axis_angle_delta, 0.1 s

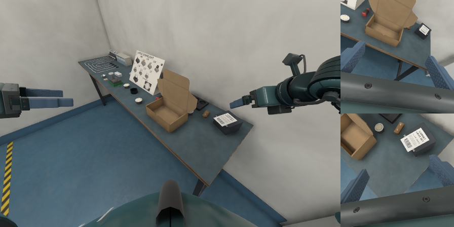R 441 -272 1129, 66 7 -75, 10 -99 0, 110. L 393 303 1188, 63 -63 -44, -63 -76 18, 110. Base. Head 0 41. Camera 113 0 1374, 75 0 -66, 0 -100 0

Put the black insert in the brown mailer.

right position: 0.0 0.0 0.0
left position: 0.0 0.0 0.0
base: 0.7 3.4 -0.5
head: -0.1 -0.1
